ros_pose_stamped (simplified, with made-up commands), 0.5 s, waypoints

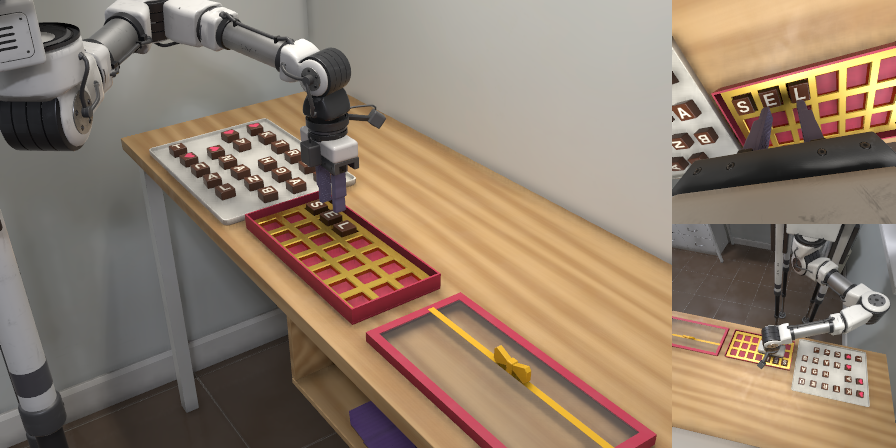R 652 -58 62, 0 -1 -100, 0 -100 1, 35. Base. Camera 62 -1114 706, 43 76 -50, 86 -51 -4
pose: {position: {x: 0.6525, y: -0.0584, z: 0.0624}, orientation: {x: 1.000, y: 0.001, z: 0.002, w: 0.004}}
gripper: {position: 0.0353}
base: {forward: 0.0000, left: 0.0000, turn_left: 0.000}

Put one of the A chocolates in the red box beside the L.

pose: {position: {x: 0.5797, y: 0.1321, z: 0.0674}, orientation: {x: 0.999, y: -0.034, z: 0.004, w: 0.001}}
gripper: {position: 0.0423}
base: {forward: -0.0001, left: 0.0001, turn_left: 0.000}
